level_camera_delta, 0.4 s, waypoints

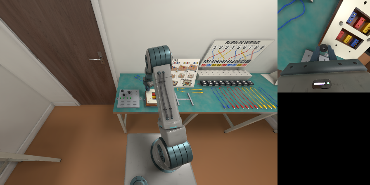R 86 682 599, -1 100 0, 53 0 -85, 26. Base. Camera 1572, 0 78 63, 100 0 0

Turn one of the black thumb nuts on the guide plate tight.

R500500501500529499488 B500500500
